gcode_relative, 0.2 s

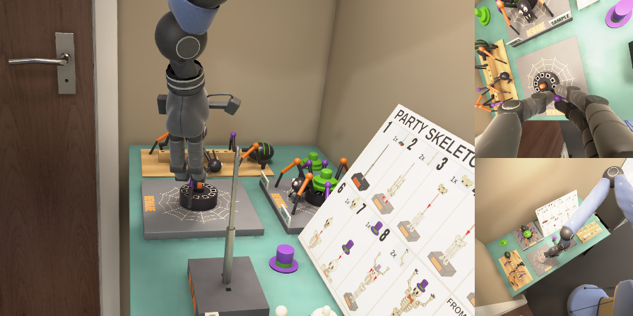R 646 -275 917, 33 14 -93, -80 -49 -35, 0, tips 0 -12 177, 15 11 179, -15 12 178. Base. Camera 20 -826 1276, 75 55 -37, 61 -79 8

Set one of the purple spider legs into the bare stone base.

G91 G1 X-0.6 Y0.1 Z-5.4 A0.0 B0.0 C0.0 S0.0
